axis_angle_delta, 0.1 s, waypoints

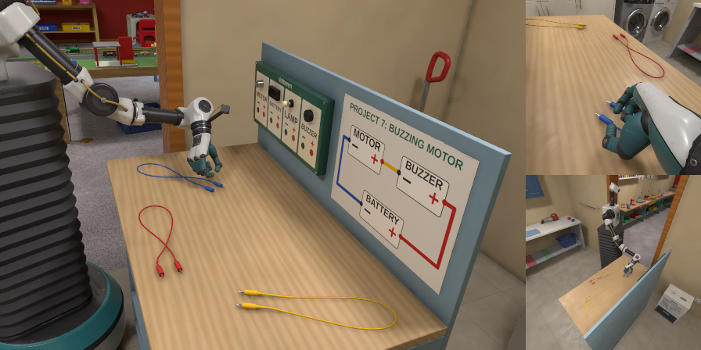R 431 -519 851, 21 -45 -87, -91 -42 0, 9, tips 17 30 106, 18 64 107, 6 43 75, -10 40 66, -22 39 60. Base. Camera -304 -1464 1464, 63 63 -45, 72 -69 5

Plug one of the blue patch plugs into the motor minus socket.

position: 0.2 -1.2 -2.3; rotation: 0.07 0.90 0.43 0.4; gripper: 0.9; thumb: 0.0 0.0 0.0; index: 0.0 0.0 0.0; middle: 0.0 0.0 0.0; ring: 0.0 0.0 0.0; little: 0.0 0.0 0.0
base: 0.0 0.1 0.0
